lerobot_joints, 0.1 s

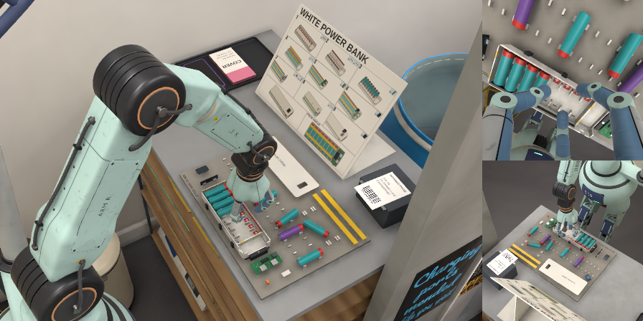R joints -12 21 117 9 33 92, 401 115 67, 0 11 -99, 3 -99 -11, 41, tips 0 -26 147, 26 15 148, -25 15 148. Torso joints 275. Base. Camera 40 -531 1062, 32 59 -74, 88 -48 0
{"j1.pos": -11.7, "j2.pos": 20.7, "j3.pos": 117.3, "j4.pos": 8.8, "j5.pos": 33.5, "j6.pos": 92.4, "grip.pos": 29, "thumb_x.pos": 0.0, "thumb_y.pos": -26.4, "thumb_z.pos": 146.5, "index_x.pos": 25.8, "index_y.pos": 14.8, "index_z.pos": 147.6, "middle_x.pos": -25.3, "middle_y.pos": 14.7, "middle_z.pos": 147.6, "t1.pos": 274.6, "forward.pos": 0.0, "left.pos": 0.0, "turn_left.pos": 0.0}

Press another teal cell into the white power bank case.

{"j1.pos": -6.2, "j2.pos": 22.0, "j3.pos": 114.4, "j4.pos": 6.3, "j5.pos": 35.6, "j6.pos": 89.3, "grip.pos": 26, "thumb_x.pos": 0.0, "thumb_y.pos": -27.0, "thumb_z.pos": 146.5, "index_x.pos": 23.3, "index_y.pos": 13.7, "index_z.pos": 146.7, "middle_x.pos": -23.8, "middle_y.pos": 13.6, "middle_z.pos": 146.8, "t1.pos": 274.7, "forward.pos": -0.1, "left.pos": -0.1, "turn_left.pos": 0.0}
